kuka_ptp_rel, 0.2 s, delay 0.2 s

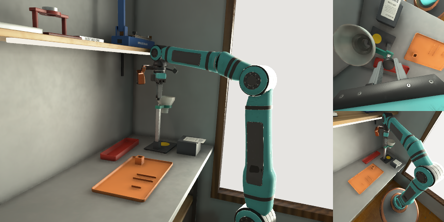R joints -5 1 84 0 96 -56, 655 50 317, -1 0 -100, -87 48 0, 30. Camera -387 993 503, 71 -68 -19, -69 -72 4

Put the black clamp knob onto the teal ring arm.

PTP_REL {A1 0.04, A2 -0.11, A3 0.66, A4 0.00, A5 -0.54, A6 -0.03}
GRIP(0.0)
